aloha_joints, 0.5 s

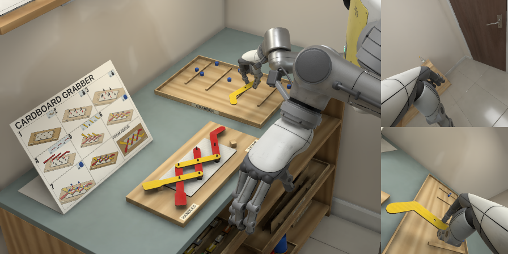R joints -23 27 -5 124 -13 -80 54, 353 -484 105, -6 -13 -99, 73 -68 4, 8, tips 16 34 133, 17 67 135, 7 48 68, -11 46 60. L joints 120 137 -102 137 -108 91 -111, 325 507 480, 0 -1 -100, -64 -76 1, 104, tips 9 10 133, 25 -112 135, 6 -113 135, -11 -113 131. Torso joints 913. Base. Camera 345 1254 1159, 10 -81 -58, -99 -10 -4
[2.086, 2.385, -1.777, 2.386, -1.879, 1.595, -1.940, 1.00, 0.009, 0.010, 0.133, 0.025, -0.112, 0.135, 0.006, -0.113, 0.135, -0.011, -0.113, 0.131, -0.402, 0.464, -0.093, 2.165, -0.221, -1.390, 0.941, 0.07, 0.016, 0.034, 0.133, 0.017, 0.067, 0.135, 0.007, 0.048, 0.068, -0.011, 0.046, 0.060, 0.913, 0.000, 0.000, 0.000]

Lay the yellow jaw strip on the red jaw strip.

[2.086, 2.385, -1.777, 2.386, -1.880, 1.595, -1.940, 1.00, 0.009, 0.010, 0.133, 0.025, -0.112, 0.135, 0.006, -0.113, 0.135, -0.011, -0.113, 0.131, -0.436, 0.580, -0.176, 2.209, -0.094, -1.194, 0.764, 0.00, 0.017, 0.045, 0.131, 0.019, 0.058, 0.132, 0.007, 0.048, 0.068, -0.011, 0.046, 0.060, 0.913, 0.000, 0.000, 0.000]
